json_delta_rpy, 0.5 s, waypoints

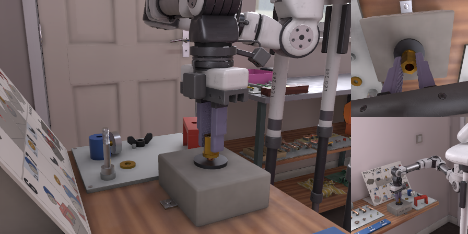R 657 221 89, -1 0 -100, -8 100 0, 21. Camera 934 616 256, -46 -85 -25, -88 47 0

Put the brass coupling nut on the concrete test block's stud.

{"arm": {"position": {"x": 0.2, "y": -0.8, "z": -1.5}, "rotation": {"roll": -0.4, "pitch": -0.4, "yaw": -32.8}, "grip": 0.12}}
